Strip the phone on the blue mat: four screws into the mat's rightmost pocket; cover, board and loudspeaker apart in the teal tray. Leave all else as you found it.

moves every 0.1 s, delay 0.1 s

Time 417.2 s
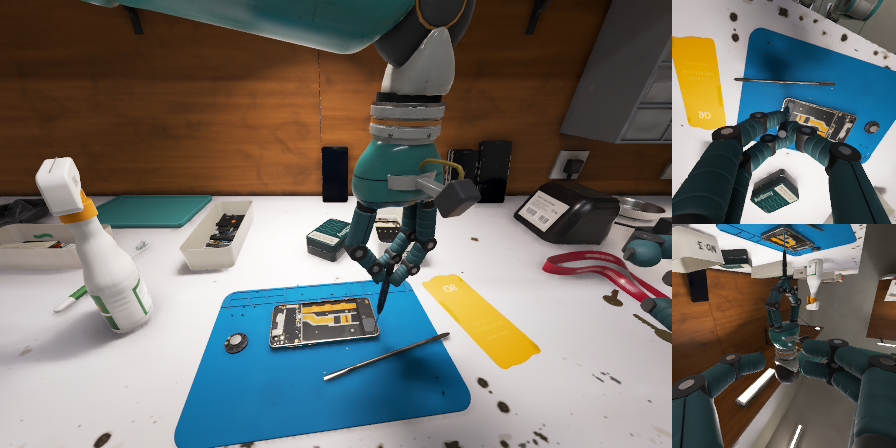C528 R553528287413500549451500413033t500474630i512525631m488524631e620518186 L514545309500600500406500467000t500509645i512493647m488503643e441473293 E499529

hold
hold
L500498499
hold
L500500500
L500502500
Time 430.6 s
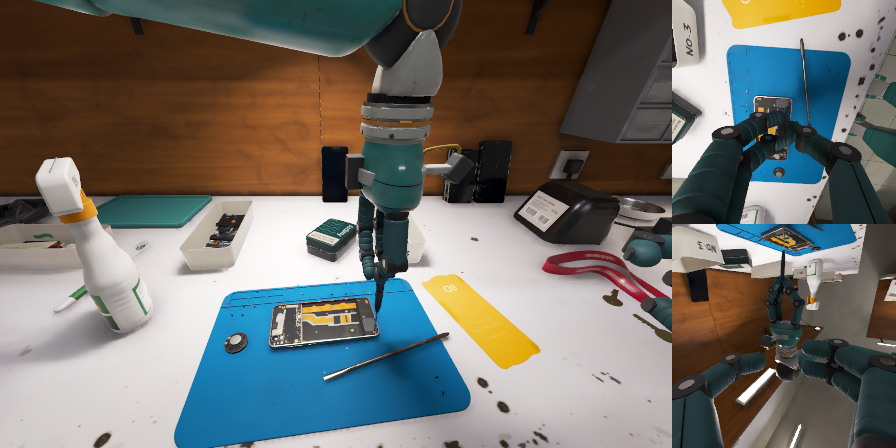C528 R553528287413500549451500413033t500474630i512525631m488524631e620518186 L512545310500600500518500402000t500509645i512493647m488503643e440475293 E499529

L498502499500473500500
L497501499500473500500
L498501499500473500500
L498501499500474500500
L498501499500474500500
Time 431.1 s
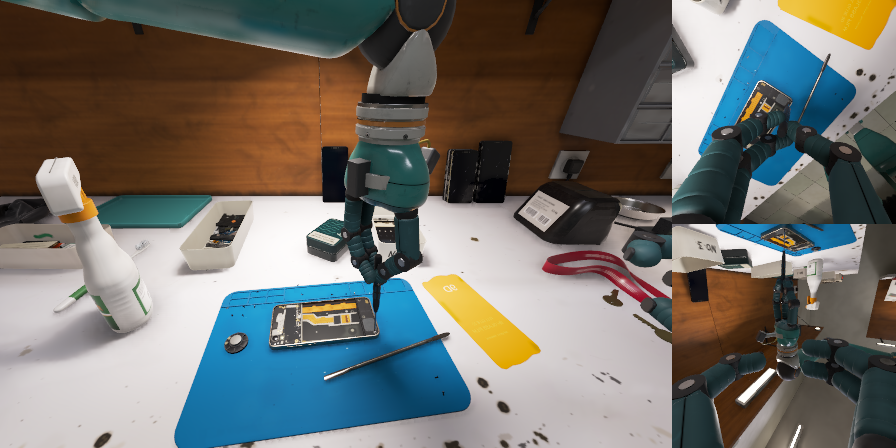C528 R553528287413500549451500413033t500474630i512525631m488524631e620518186 L511545309500600500563500423000t500509645i512493647m488503643e438475292 E499529

L498501498500473500500
L499501498500473500500
L499501498500473500500
L498501498500473500500
L499501498500473501500
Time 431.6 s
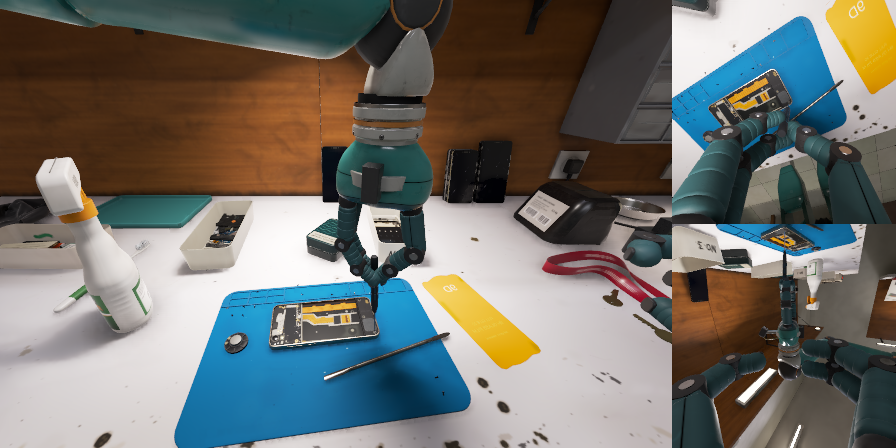C528 R553528287413500549451500413033t500474630i512525631m488524631e620518186 L510545308500600500593500463000t500509645i512493647m488503643e437476292 E499529

L500501498500473501500
L500502497500473500500
L500501497500473500500
L500501498500474500500
L500501499500483500500
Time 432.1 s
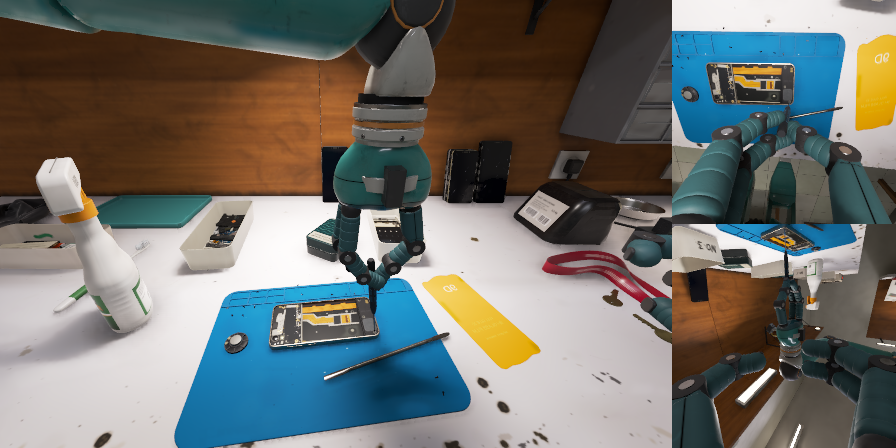C528 R553528287413500549451500413033t500474630i512525631m488524631e620518186 L510545307500600500599500513000t500509645i512493647m488503643e437478292 E499529

L499501500500493500500
hold
L500501500
hold
L500502499500492500500
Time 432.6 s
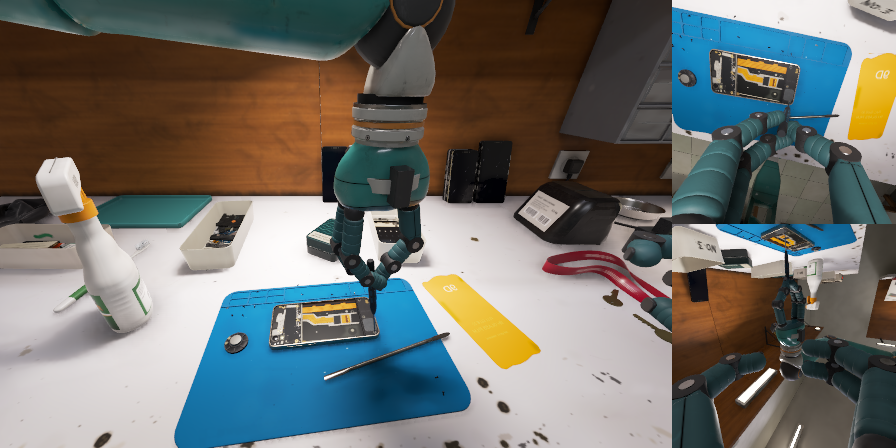C528 R553528287413500549451500413033t500474630i512525631m488524631e620518186 L510545307500600500597500524000t500509645i512493647m488503643e436478292 E499529

L500501498500481500500
L501501498500475501500
L501501498500473501500
L501501498500473500500
L502501498500473500500
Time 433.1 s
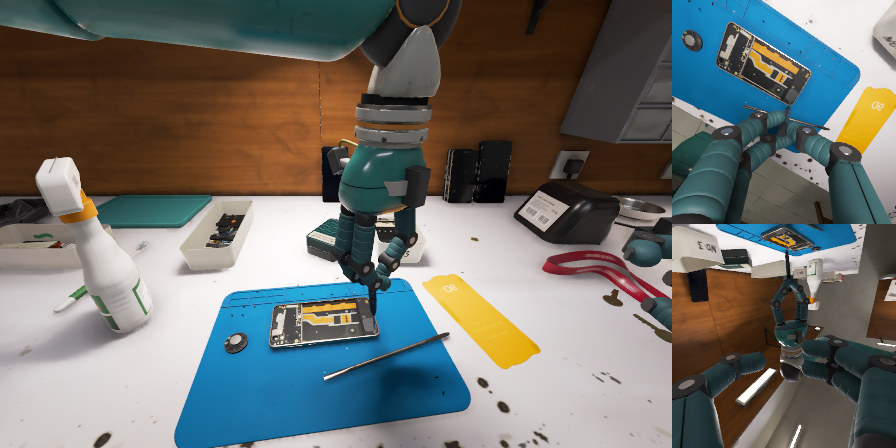C528 R553528287413500549451500413033t500474630i512525631m488524631e620518186 L510545306500600500581501559000t500509645i512493647m488503643e437479292 E499529

L502501499500473500500
L502501499500473500500
L501502499500473500500
L501501499500474500500
L502501499500474500500
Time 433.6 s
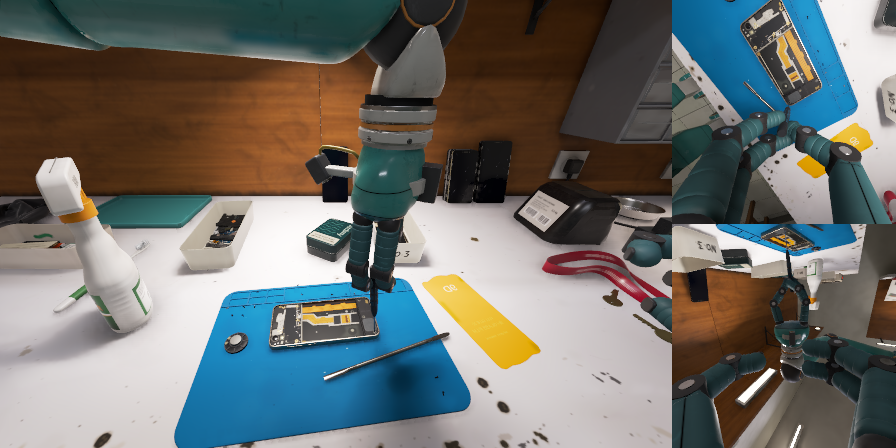C528 R553528287413500549451500413033t500474630i512525631m488524631e620518186 L511545305500600500542500591000t500509645i512493647m488503643e437481292 E499529

L502501500500473500500
L502502500500473500500
L502502500500473500500
L502501500500473500500
L502501501500473500500
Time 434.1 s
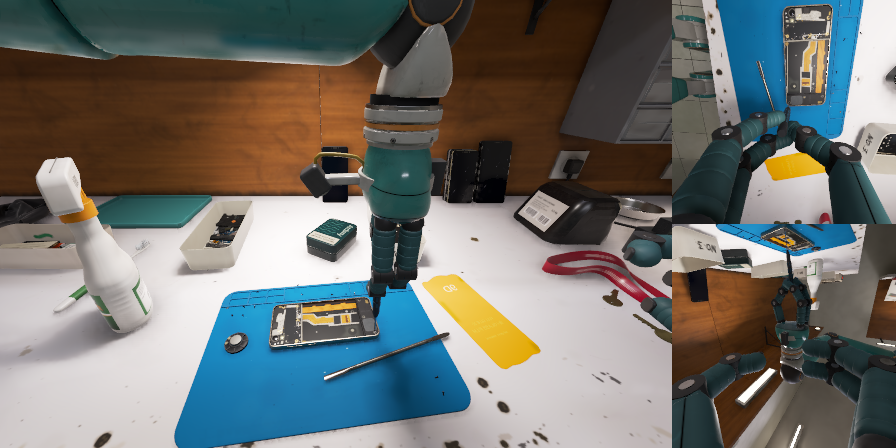C528 R553528287413500549451500413033t500474630i512525631m488524631e620518186 L512545305500600500493500600000t500509645i512493647m488503643e438482291 E499529

L502501501500473500500
L502501501500474500500
L502501501500474500500
L502502501500473500500
L501501501500473500500
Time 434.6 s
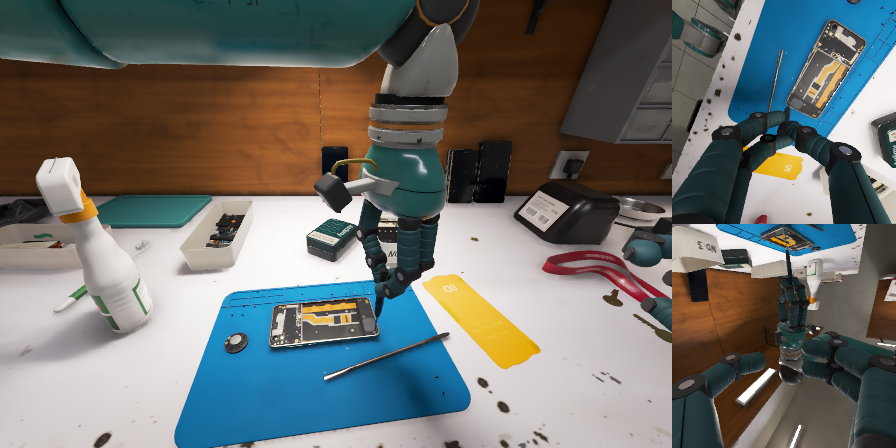C528 R553528287413500549451500413033t500474630i512525631m488524631e620518186 L513545305500600500446501584000t500509645i512493647m488503643e439484291 E499529

L501501502500473500500
L501501502500473500500
L501501502500473500500
L501501502500474500500
L501501502500474500500
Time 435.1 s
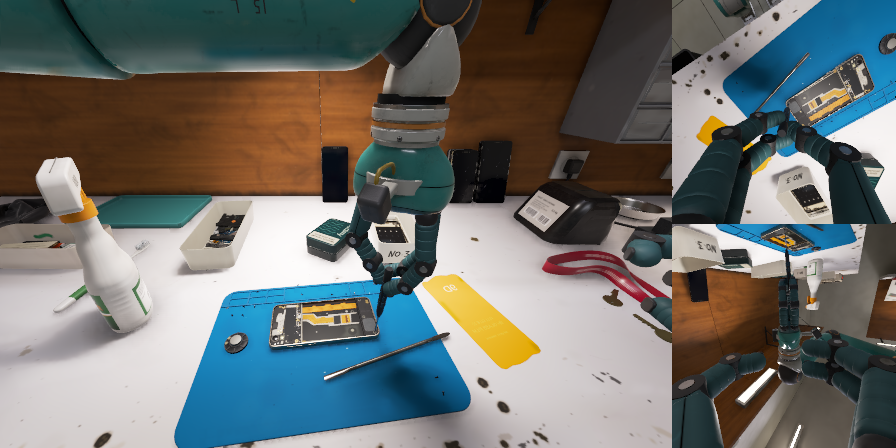C528 R553528287413500549451500413033t500474630i512525631m488524631e620518186 L514545306501600500412501547000t500509645i512493647m488503643e440486290 E499529

L501501503500473500500
L500501503500474500500
L499501502500482500500
hold
L500501500
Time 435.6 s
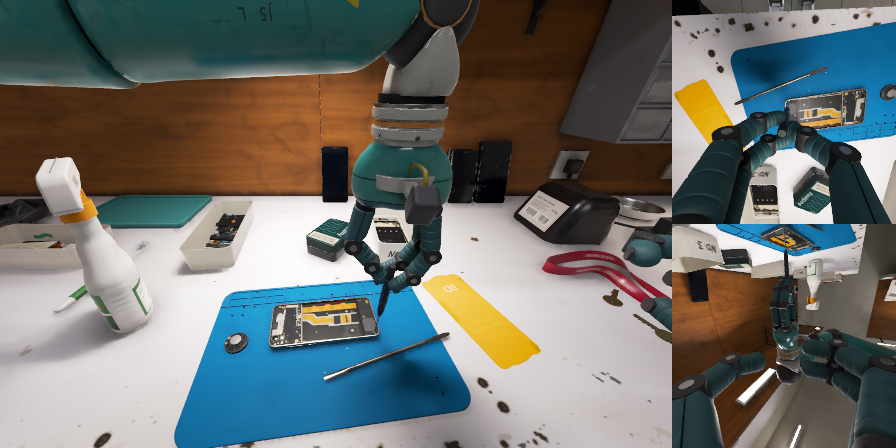C528 R553528287413500549451500413033t500474630i512525631m488524631e620518186 L514545307501600500400501508000t500509645i512493647m488503643e441488290 E499529

hold
hold
L500498500
L500493500500502500500
L500493500500519500500
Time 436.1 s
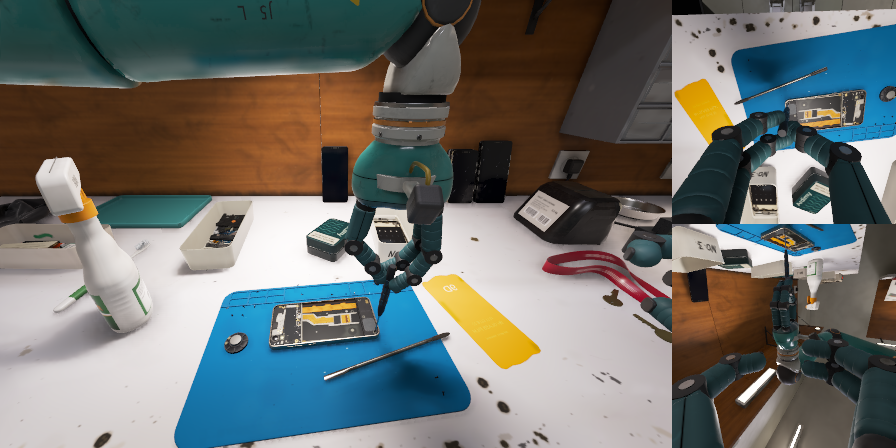C528 R553528287413500549451500413033t500474630i512525631m488524631e620518186 L514544307501600499400501508000t500509645i512493647m488503643e441488290 E499529

L499497498500541500500
L499500496500553500500
L499500496500556501500
L498499496500556501500
L497500498499556500500
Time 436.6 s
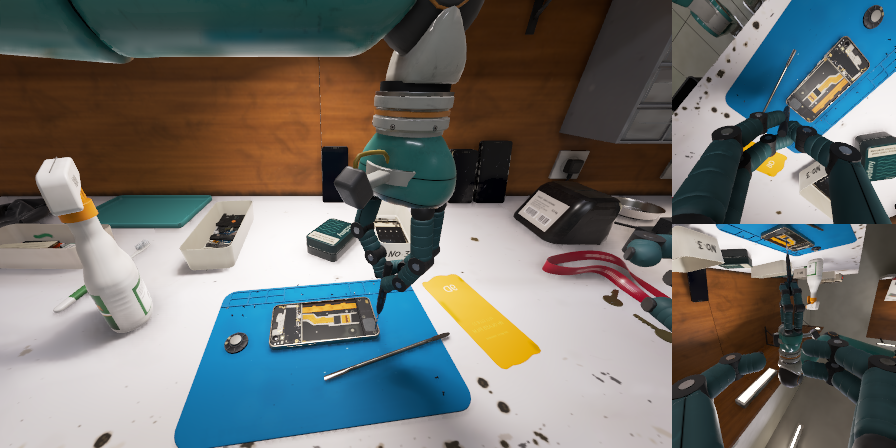C528 R553528287413500549451500413033t500474630i512525631m488524631e620518186 L514543306499600500438500578000t500509645i512493647m488504643e440484291 E499529

L496500499499556500500
L495500498500556500500
L496500499500556500500
L496500500500556500500
L496500502500556500500
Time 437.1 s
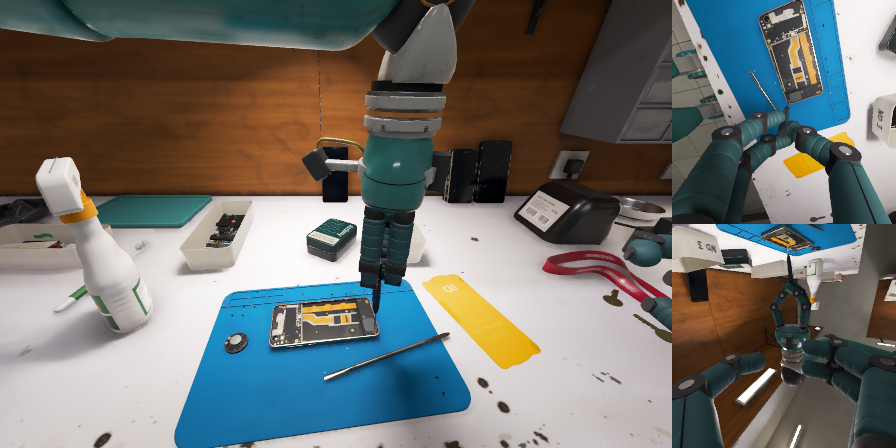C528 R553528287413500549451500413033t500474630i512525631m488524631e620518186 L512543305499600500537500593000t500509645i512493647m488504643e438480292 E499529

L496500502500556500500
L496500504499556500500
L497500505499556500500
L499500504500556500500
L500500504500556500500
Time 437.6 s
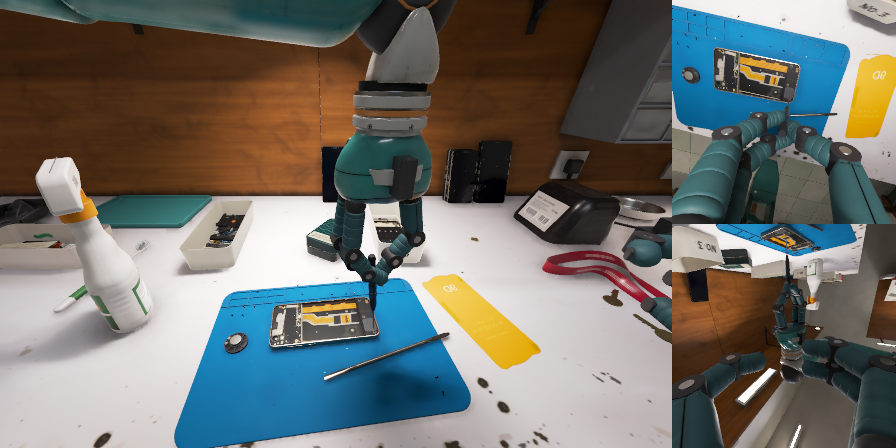C528 R553528287413500549451500413033t500474630i512525631m488524631e620518186 L510543307500600500599500515000t500509645i512493647m488504643e436477292 E499529

L500500504500556500500
L501500504500556500500
L502499504500556500500
L503499504500556500500
L503500503500556500500
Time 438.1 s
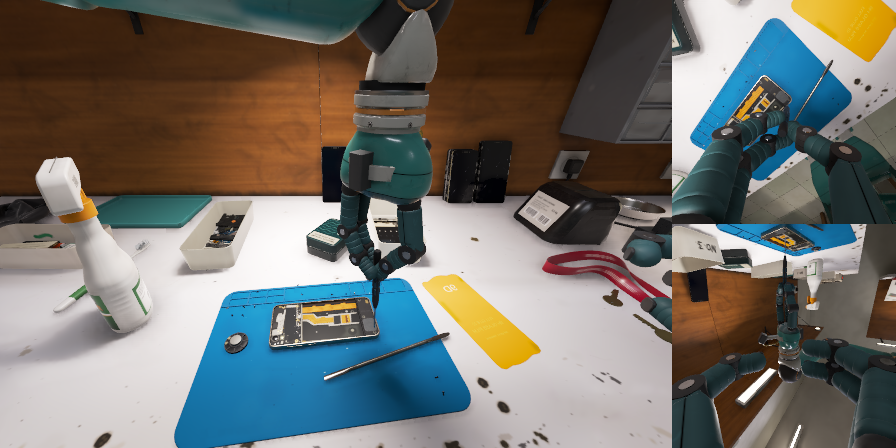C528 R553528287413500549451500413033t500474630i512525631m488524631e620518186 L510543309500600500562500422000t500509645i512493647m488504643e437474293 E499529

L504501502500556500500
L505500502499556500500
L505500501499556500500
L504500499500556500500
L504500498500557500500
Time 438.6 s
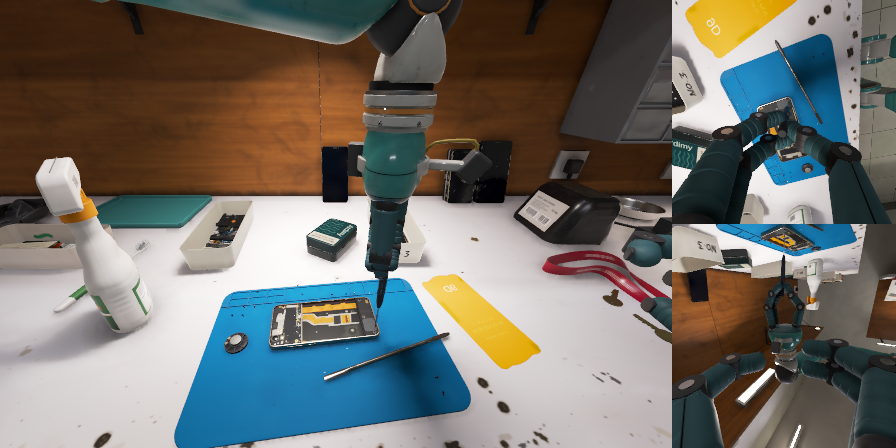C528 R553528287413500549451500413033t500474630i512525631m488524631e620518186 L513543310500600499464500407000t500509645i512493647m488504643e440473293 E499529

L504500498500557500500
L503500497500554500500
L502500497500537500500
L501501499500515500500
L500501500500503500500
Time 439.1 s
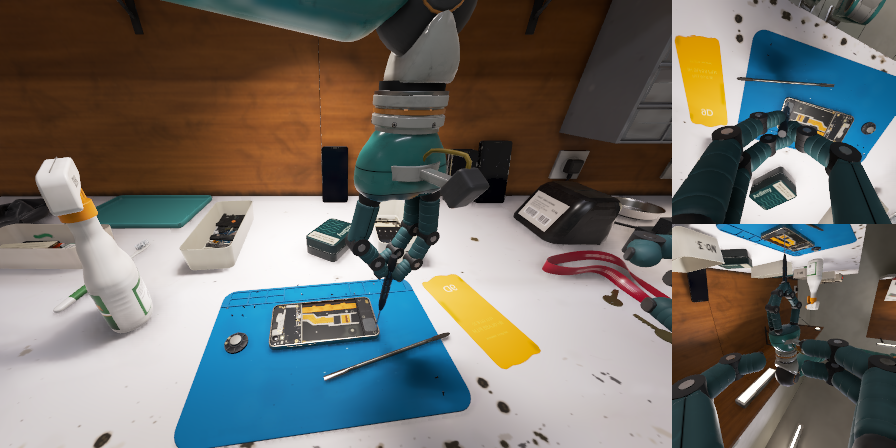C528 R553528287413500549451500413033t500474630i512525631m488524631e620518186 L514543308500600500406500467000t500509645i512493647m488504643e441472293 E499529

hold
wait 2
L500501500
L499503500
L499504500
L500503500
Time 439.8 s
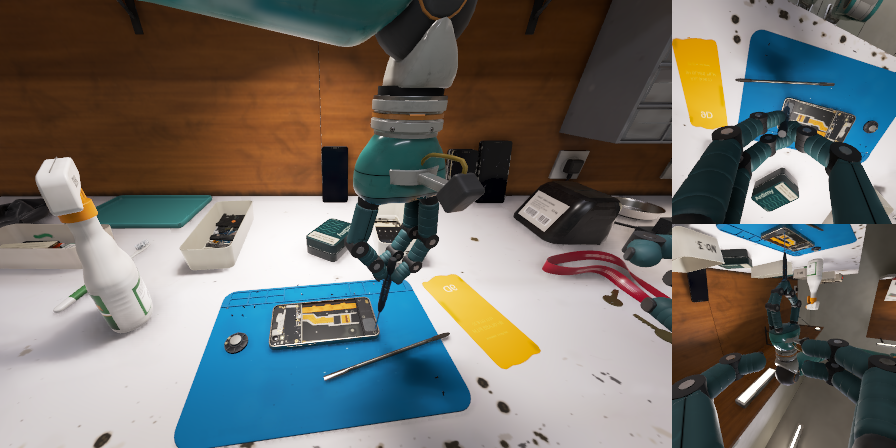C528 R553528287413500549451500413033t500474630i512525631m488524631e620518186 L514544308500600500406500467000t500509645i512493647m488504643e441472293 E499529

L500502500
L500502500
L500502500
L500503500
L500500500
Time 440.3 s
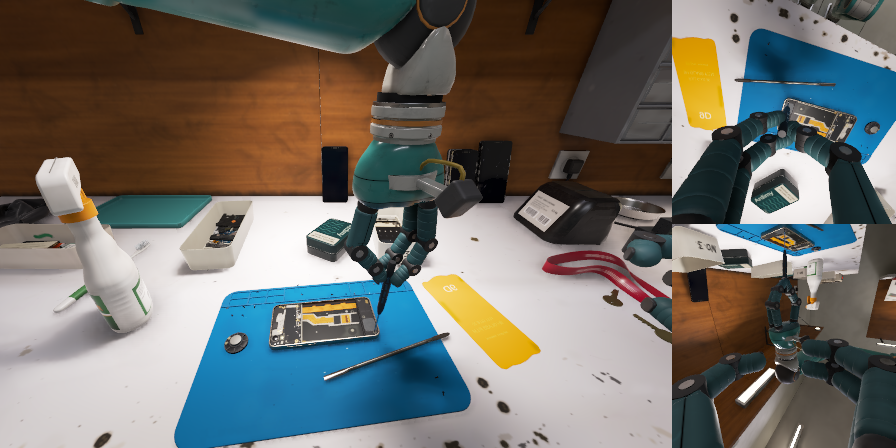C528 R553528287413500549451500413033t500474630i512525631m488524631e620518186 L514545308500600500406500467000t500509645i512493647m488504643e441473293 E499529

hold
hold
hold
hold
hold
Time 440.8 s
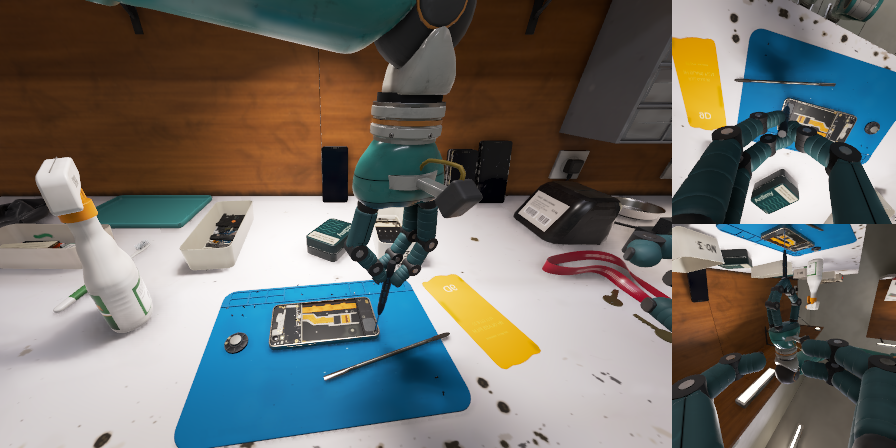C528 R553528287413500549451500413033t500474630i512525631m488524631e620518186 L514545308500600500406500467000t500509645i512493647m488504643e441473293 E499529

L500500500500496500500
L499501501500484500500
L499501501500475500500
L499502502500472500500
L498502502500471500500
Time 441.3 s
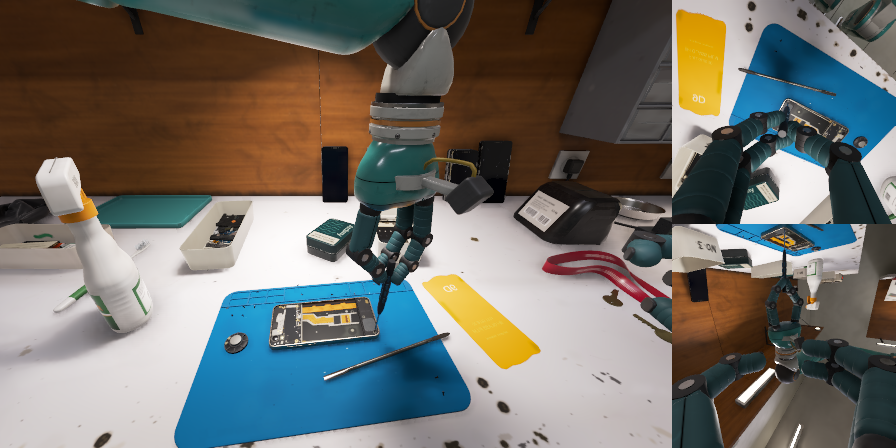C528 R553528287413500549451500413033t500474630i512525631m488524631e620518186 L514545309500600500417500444000t500509645i512493647m488504643e441473293 E499529

L498501501500471500500
L498501501500471501500
L498501501500471501500
L498501501500471500500
L497501501500471500500
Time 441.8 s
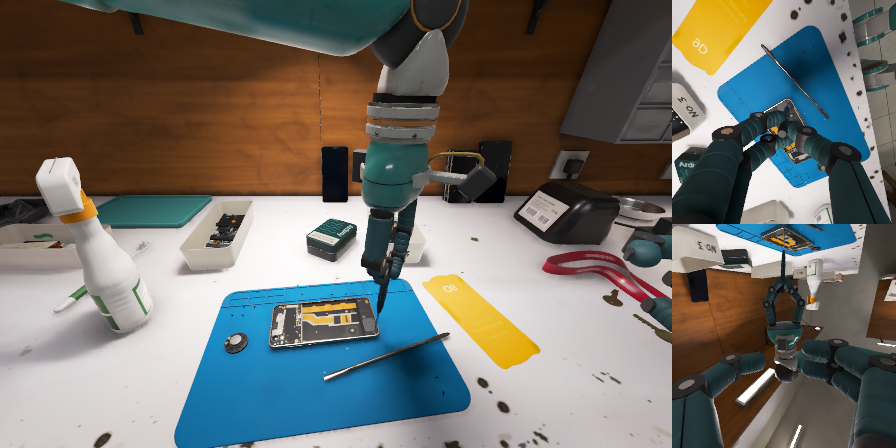C528 R553528287413500549451500413033t500474630i512525631m488524631e620518186 L513545309500600499458499409000t500509645i512493647m488504643e441474293 E499529

L497501501500471500500
L497502500500471500500
L497501499500471500500
L498501499500472501500
L498502499500472501500
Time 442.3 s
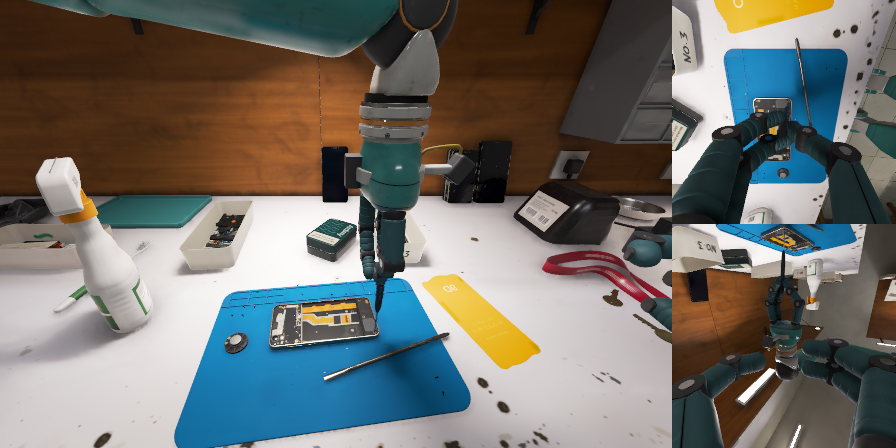C528 R553528287413500549451500413033t500474630i512525631m488524631e620518186 L512545310500600499512499401000t500509645i512493647m488504643e439475293 E499529

L498502499500471500500
L498501499500471500500
L498501499500471500500
L498501498500471500500
L498501498500471500500
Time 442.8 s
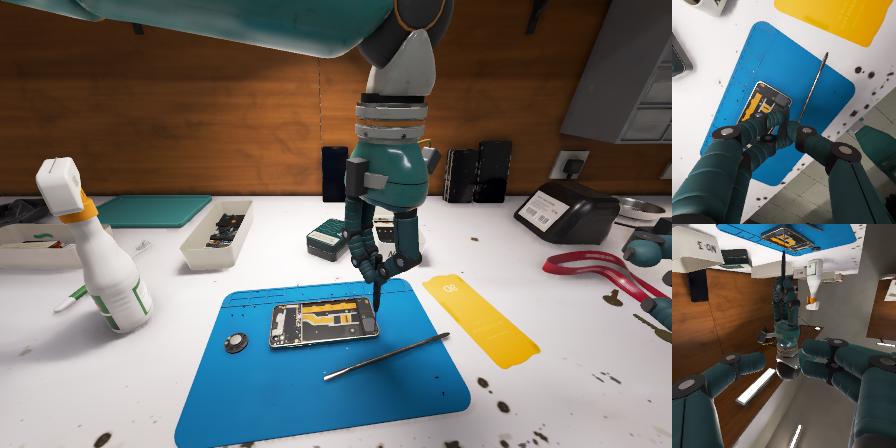C528 R553528287413500549451500413033t500474630i512525631m488524631e620518186 L511545309500600499561499421000t500509645i512493647m488504643e438475292 E499529

L499502498500471500500
L499502498500471500500
L499501498500472500500
L499501498500472501500
L500501497500471501500
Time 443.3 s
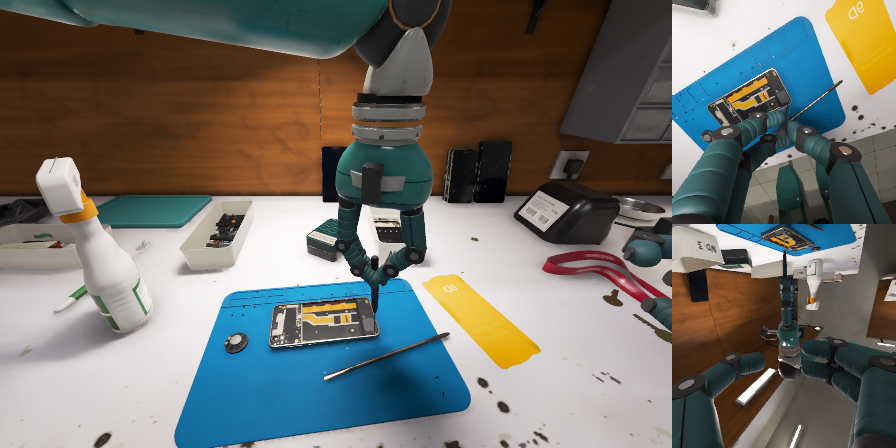C528 R553528287413500549451500413033t500474630i512525631m488524631e620518186 L510545308501600500593499464000t500509645i512493647m488504643e437477292 E499529

L500501497500471500500
L500501498500471500500
L500501498500471500500
L500501498500476500500
L500501499500487500500
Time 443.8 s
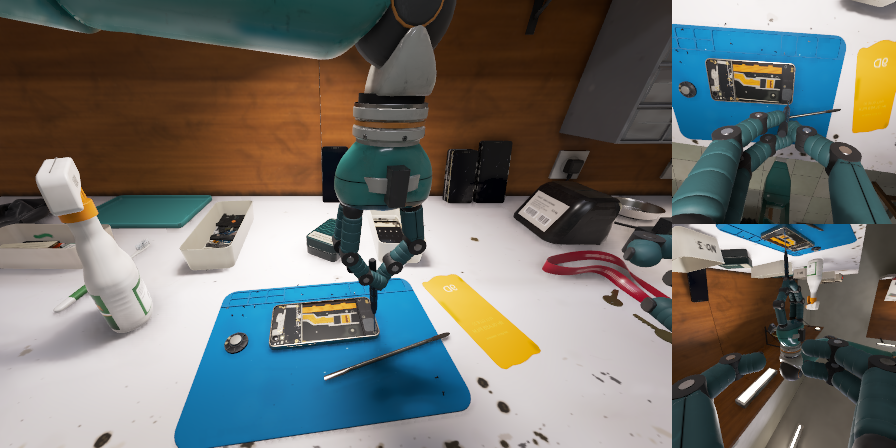C528 R553528287413500549451500413033t500474630i512525631m488524631e620518186 L510545307500600500599500517000t500509645i512493647m488504643e437478292 E499529

hold
hold
hold
L500502500500499500500
L500501499500489500500
L501501499499478500500
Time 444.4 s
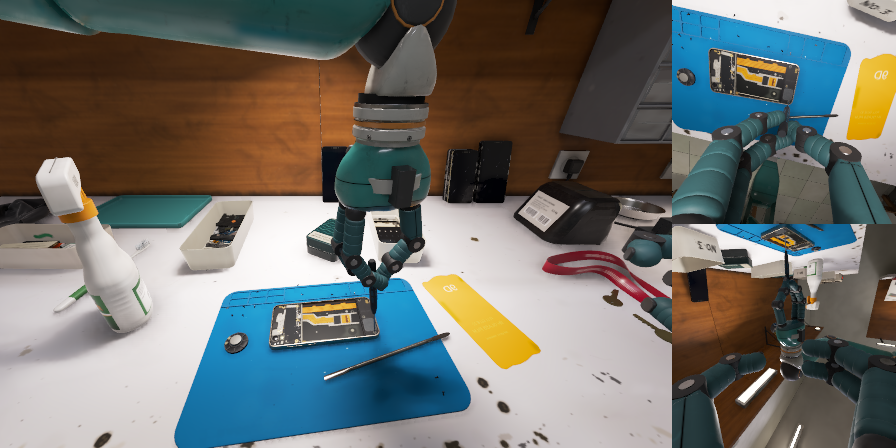C528 R553528287413500549451500413033t500474630i512525631m488524631e620518186 L510545307501600500597499525000t500509645i512493647m488504643e436478292 E499529

L501501499499473500500
L501501498500472500500
L501502498500471500500
L502501498500471500500
L502501498500471500500
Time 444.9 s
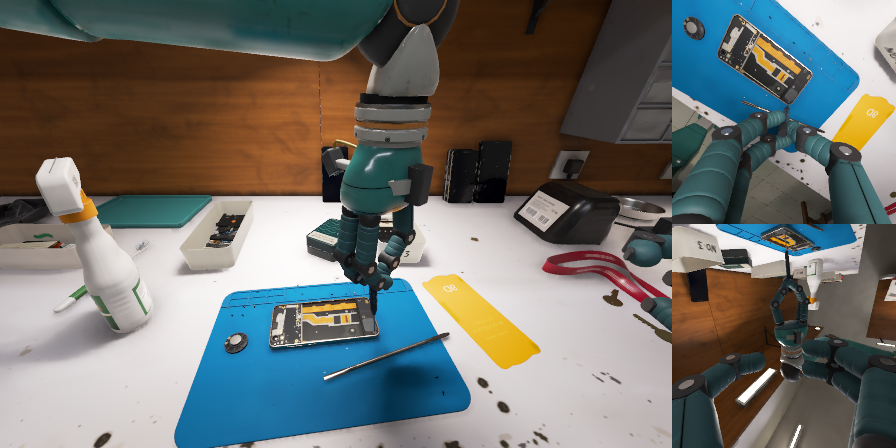C528 R553528287413500549451500413033t500474630i512525631m488524631e620518186 L511545306501600500574500567000t500509645i512493647m488504643e436479292 E499529

L502501499500472500500
L502501499500472500500
L503501499500471500500
L503501499500471500500
L502502500500471500500
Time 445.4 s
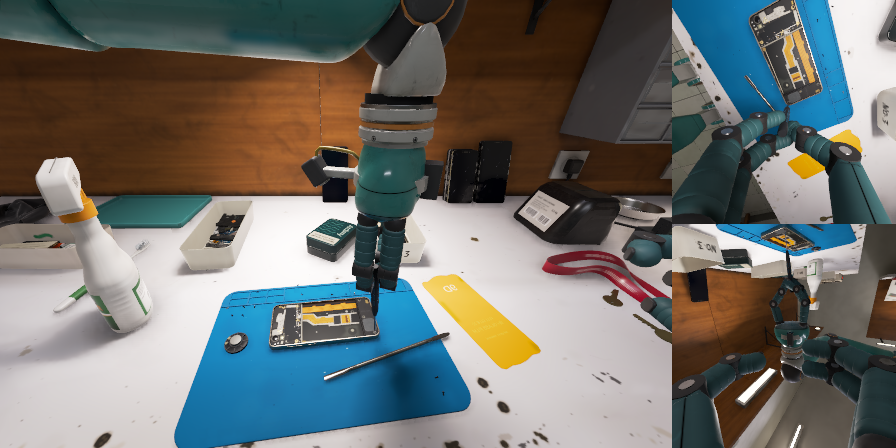C528 R553528287413500549451500413033t500474630i512525631m488524631e620518186 L512545305501600500529500596000t500509645i512493647m488504643e437481292 E499529

L502502500500471500500
L502501500500471500500
L502501501500471500500
L502501501500471500500
L502501501500471500500
